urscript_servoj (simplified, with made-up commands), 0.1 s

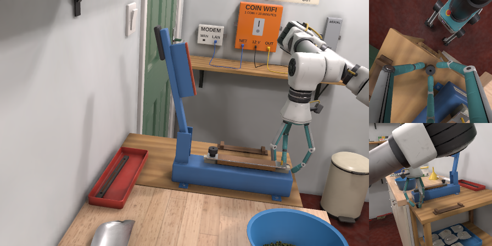R joints 127 23 -85 134 114 -86 7, 398 41 19, 0 0 -100, -25 97 0, 34, tips 0 -23 200, 20 12 200, -20 12 199. Torso joints 169. Camera 439 1080 545, 23 -89 -39, -96 -28 8
servoj([2.2118, 0.4033, -1.4826, 2.3411, 1.9962, -1.4933, 0.1180])
rq_move(206)
set_thumb([0.000, -0.023, 0.200])
set_index([0.020, 0.012, 0.200])
set_middle([-0.020, 0.012, 0.199])
set_torso([0.169])

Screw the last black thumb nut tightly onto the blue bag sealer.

servoj([2.2109, 0.4035, -1.4837, 2.3421, 1.9945, -1.4926, 0.1189])
rq_move(218)
set_thumb([0.000, -0.018, 0.200])
set_index([0.016, 0.009, 0.200])
set_middle([-0.016, 0.009, 0.199])
